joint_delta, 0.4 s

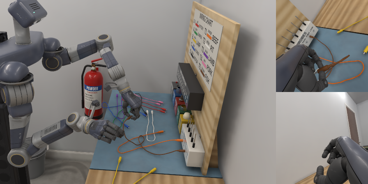R joints 50 0 -53 121 114 42 -86, 517 -307 234, 93 -18 -32, 10 -72 69, 11, tips 18 28 106, 18 65 108, 6 44 74, -10 40 66, -21 39 60. L joints 18 105 -102 88 80 -51 46, 532 -29 144, -2 2 -100, -85 53 3, 0, tips 17 -36 105, 19 -56 107, 7 -45 63, -10 -43 56, -22 -42 51. Torso joints 559. Base. Camera 547 -1117 786, 1 91 -41, 100 2 7

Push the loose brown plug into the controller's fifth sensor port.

R467459467511448507509499t500500500i500500500m500500501r500500499l501500500 L488447556390634503164500t502486493i503515491m500500500r500500501l500500500 B500500500
